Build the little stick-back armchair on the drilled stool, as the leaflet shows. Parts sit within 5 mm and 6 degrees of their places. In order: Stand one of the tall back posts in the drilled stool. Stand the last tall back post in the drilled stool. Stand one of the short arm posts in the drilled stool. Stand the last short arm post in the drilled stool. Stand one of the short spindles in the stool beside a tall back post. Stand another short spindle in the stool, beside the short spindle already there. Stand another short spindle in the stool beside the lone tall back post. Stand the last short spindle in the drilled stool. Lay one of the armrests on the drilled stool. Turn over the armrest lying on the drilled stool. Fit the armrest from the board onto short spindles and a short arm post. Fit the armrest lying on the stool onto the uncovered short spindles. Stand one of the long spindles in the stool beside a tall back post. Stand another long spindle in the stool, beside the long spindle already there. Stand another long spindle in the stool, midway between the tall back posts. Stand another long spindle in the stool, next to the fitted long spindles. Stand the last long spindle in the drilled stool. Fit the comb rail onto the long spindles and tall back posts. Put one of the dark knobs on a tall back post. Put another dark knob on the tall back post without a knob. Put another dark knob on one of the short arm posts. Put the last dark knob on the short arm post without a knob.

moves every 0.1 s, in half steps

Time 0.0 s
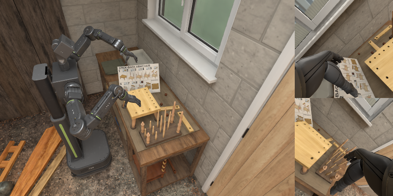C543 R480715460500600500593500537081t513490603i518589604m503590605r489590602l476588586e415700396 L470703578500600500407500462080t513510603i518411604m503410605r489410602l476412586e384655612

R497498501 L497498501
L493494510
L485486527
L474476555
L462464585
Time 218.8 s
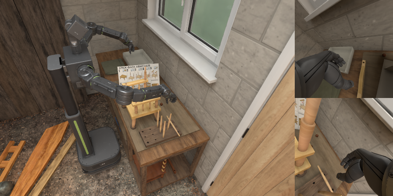C543 R549735489500600500572500569022t513522605i518557605m503556605r490557602l477559592e473669435 L465722662514598484463490407052t513493604i517428605m503428605r490428602l477426592e375660649

R520566410e496532494
R514564435
R508562461
R501558484
R499550496
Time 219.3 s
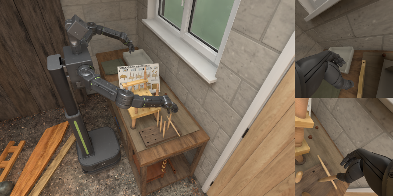C543 R552749478500600500572500569022t513522605i518557605m503556605r490557602l477559592e472676434 L465722662514598484463490407052t513493604i517428605m503428605r490428602l477426592e375660649

R498534499
hold
R498504499
R496500499500500500500
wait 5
R497496501
R497496503
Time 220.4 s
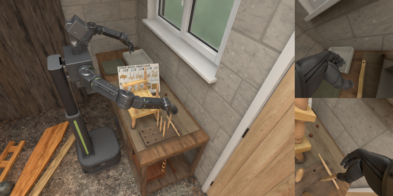C543 R552752478500600499572501569022t513522605i518557605m503556605r490557602l477559592e473678435 L465722662514598484463490407052t513493604i517428605m503428605r490428602l477426592e375660649

hold
hold
hold
R498480499
R496464499
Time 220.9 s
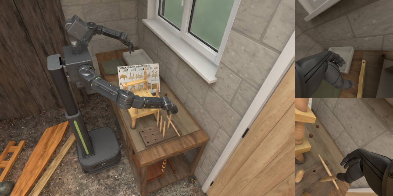C543 R552751479500600499572501569022t513522605i518557605m503556605r490557602l477559592e473678435 L465722662514598484463490407052t513493604i517428605m503428605r490428602l477426592e375660649

R498452493504500501500
R499460489506500502500
R502486486508500502500
R500516485508500502500
R501538492
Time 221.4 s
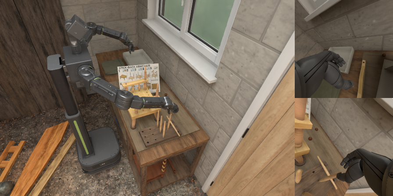C543 R552747477498600504572499569022t513522605i518557605m503556605r490557602l477559592e472677433 L465722662514598484463490407052t513493604i517428605m503428605r490428602l477426592e375660649

R499542496
R498532499
hold
R496504499
R496500499
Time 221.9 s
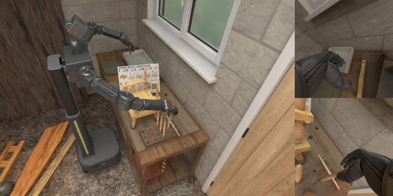C543 R552753476498600504572498569022t513522605i518557605m503556605r490557602l477559592e472680435 L465722662514598484463490407052t513493604i517428605m503428605r490428602l477426592e375660649

hold
hold
R498480499
R498464499e497478495
R497452497e500472494
R497456497502500501500
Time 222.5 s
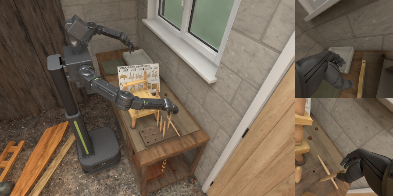C543 R552749476498600504572498569022t513522605i518557605m503556605r490557602l477559592e472678434 L465722662514598484463490407052t513493604i517428605m503428605r490428602l477426592e375660649

R500482494
R500514494
R499536496502500501500
R499542497
R498530499
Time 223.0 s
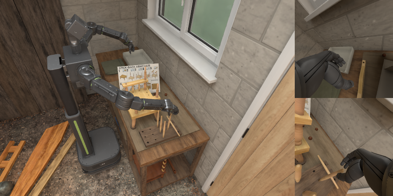C543 R552750475498600506572498569022t513522605i518557605m503556605r490557602l477559592e472679435 L465722662514598484463490407052t513493604i517428605m503428605r490428602l477426592e375659649

hold
hold
hold
R499500497
R499502496
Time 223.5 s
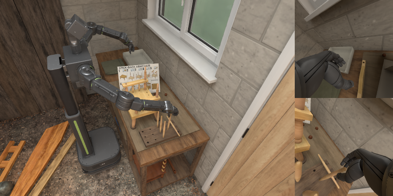C543 R552753475498600506573498569022t513522605i518557605m503556605r490557602l477559592e472680435 L465722662514598484463490407052t513493604i517428605m503428605r490428602l477426592e375659649

hold
hold
hold
Rt500505499i500498500m500498500r500497500l499497500
Rt500507499i500496500m500496500r500494500l499495500
Rt500506500m500496500
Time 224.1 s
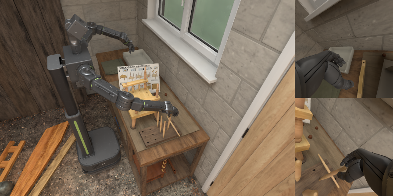C543 R553753475498600506573498569015t513526604i518554605m503554605r489553602l477555592e472681435 L465722662514598484463490407052t513493604i517428605m503428605r490428602l477426592e375659649

Ri500496500m500496500r500494500l500494499
Rt500503500i500496500m500496500r500494500l500493499
Rt500504500i500496500m500496500r500494500
Rt500504500i500496500m500495500r500494500l500495500
Rt500504500i500496500m500495500r500495500l500496500
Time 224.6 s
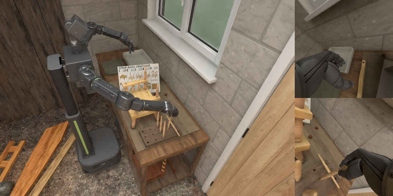C543 R553753475498600506573498569005t513531605i518549605m503547605r489544603l476547591e472681435 L465722662514598484463490407052t513493604i517428605m503428605r490428602l477426592e375659649

Rt500499500i499500500m500495500l500496500
Rm500495500
Rt501506498i499497499m500500499
Ri500496499
hold
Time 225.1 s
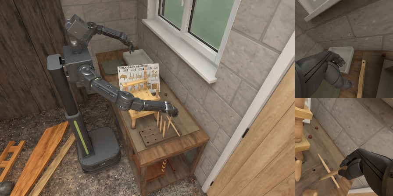C543 R553753475498600506573498569003t513532604i517549606m503545605r489542603l477544591e472681435 L465722662514598484463490407052t513493604i517428605m503428605r490428602l477426592e375659649

Rt500505499m501500500
hold
hold
R493484510494500498500
R489470522489500494500
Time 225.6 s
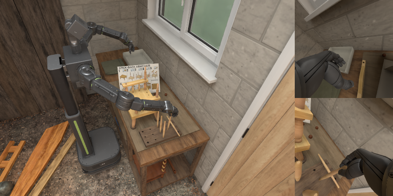C543 R552752475498600504572498569003t513532605i518549606m504546605r489542603l477544591e472680435 L465722662514598484463490407052t513493604i517428605m503428605r490428602l477426592e375659649

R489448522489500494500
R491434516
R494428519
R496426532e506464502
R496416551e508456513
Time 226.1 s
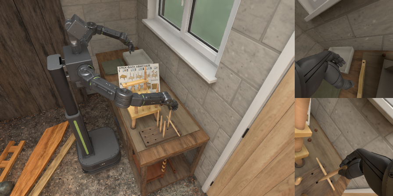C543 R551739481500600500572500569003t512532605i518549606m504546605r489542603l477544591e471673432 L465722662514598484463490407052t513493604i517428605m503428605r490428602l477426592e375659649

R496402570
R493392580
R490392585
R482398589
R472408594t502504499
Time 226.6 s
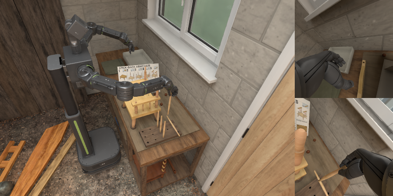C543 R550717498500600500572500569003t512532605i518549606m504546605r489542603l477544591e474663437 L465722662514598484463490407052t513493604i517428605m503428605r490428602l477426592e375660649

R457422602e514454536
R444438608e511454537
R432458608e511458537
R422474607e511462539
R416488605
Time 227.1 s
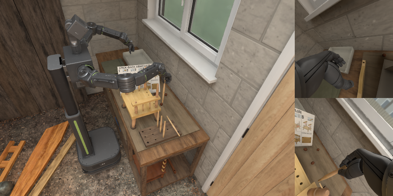C543 R537707521501600500572500569003t513532605i518549606m504545605r489542603l477544591e476653443 L465722662514598484463490407052t513493604i517428605m503428605r490428602l477426592e375660649

R412494604
R410498604
R410498604
R410500604e515474570
R412500604e514472580
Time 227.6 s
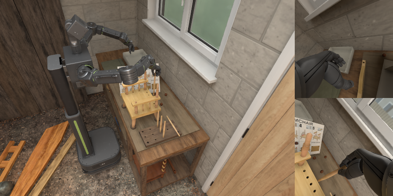C543 R519707543500600500572500569003t514532605i518549606m504545605r489542603l477544591e479648454 L465722662514598484463490407052t513493604i517428605m503428605r490428602l477426592e375660649

R416500597
R425500585
R442504563
R459508544
R478516522
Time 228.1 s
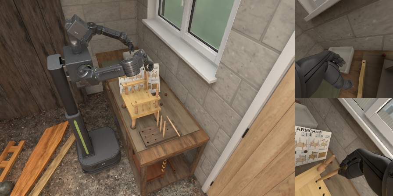C543 R506708559500600500572500569003t514532605i518549606m504545605r489542603l477544591e481644469 L465722662514598484463490407052t513493604i517428605m503428605r490428602l477426592e375660649

R489522507
R496518499
R499510496
hold
R499500497
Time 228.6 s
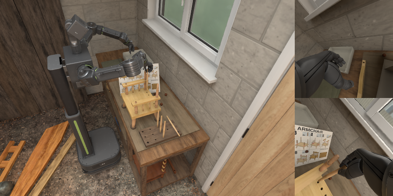C543 R505710560500600500572500569003t514532605i518549606m504545605r489542603l477544591e481646470 L465722662514598484463490407052t513493604i517428605m503428605r490428602l477426592e375660649

hold
hold
hold
hold
R500500494
hold
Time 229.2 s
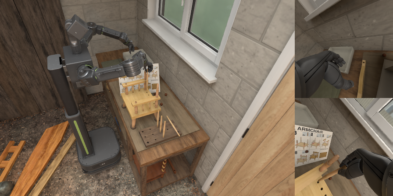C543 R505710560500600500572500569003t514532605i518549606m504545605r489542603l477544591e481646470 L465722662514598484463490407052t513493604i517428605m503428605r490428602l477426592e375660649

hold
hold
hold
R499502496
R501506492e499498502
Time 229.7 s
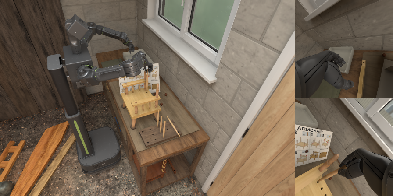C543 R505711559500600500572500569003t514532605i518549606m504545605r489542603l477544591e481646470 L465722662514598484463490407052t513493604i517428605m503428605r490428602l477426592e375660649

R499510489
R499510489
R498514493
R499518496
R499522496t500505498i500495498
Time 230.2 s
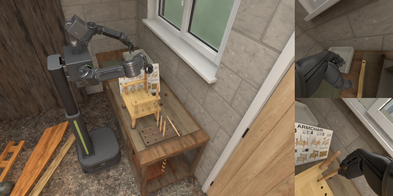C543 R506714558500600500572500569003t514532605i518549606m504545605r489542603l477544591e481647469 L465722662514598484463490407052t513493604i517428605m503428605r490428602l477426592e375660649

R499520497
R499514497
hold
R497502497
hold
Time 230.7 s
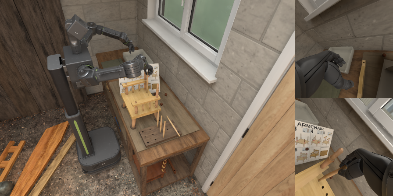C543 R506717558500600500572500569003t513532604i518549605m504545605r489542603l477544591e482648470 L465722662514598484463490407052t513493604i517428605m503428605r490428602l477426592e375660649

hold
hold
R499506496
R498512493
R496518492
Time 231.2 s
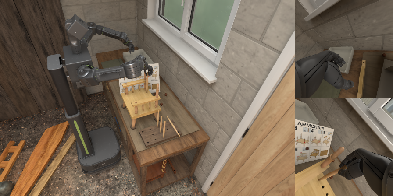C543 R506718558500600500572500569003t513532604i518549605m504545605r489542603l477544591e482649470 L465722662514598484463490407052t513493604i517428605m503428605r490428602l477426592e375660649

R494518492t501503499i499497499
R496514494t500501500i500499500
Rt500499500i500501500m500501500r500501500l500501500
Rt500499500i500501500m500502500r500502500l500502500
Rt500498500i500502500m500503500r500503500l500503500
